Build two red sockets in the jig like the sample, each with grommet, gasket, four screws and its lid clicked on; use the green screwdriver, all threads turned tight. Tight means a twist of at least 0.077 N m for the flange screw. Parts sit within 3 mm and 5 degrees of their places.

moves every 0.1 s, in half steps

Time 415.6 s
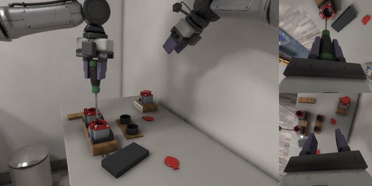C517 R528508412452574547570500572050e568479311 L467529378499600493599500487029e391492356

L503500491500380500500
L501498494500382500500e536454393
L504498497502382500500
L504500499502380500500e554442405
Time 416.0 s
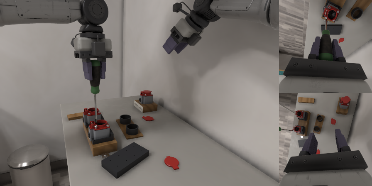C517 R528508412452574547570500572050e568479311 L467529377504600494581501558029e399482333

L504504501500380500500e556444419
L503504504500384500500e535462450
L501504504502390500500e504488485
L500502502502428500500e488502504
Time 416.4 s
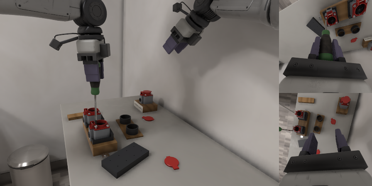C517 R528508412452574547570499572050e568479311 L467530378507600499510500599029e406474322

L500500502500472500500
hold
hold
L500510500500504500500
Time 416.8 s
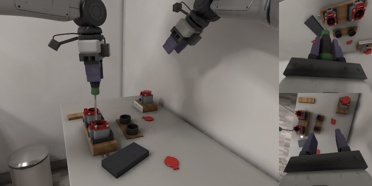C517 R528508412452574547570499572050e568479311 L467530378507600500498500600029e405475322

L500520500500514498500
L500516498500554498500e461532546
L502506498500596498500e441552580
L499506496500620498500
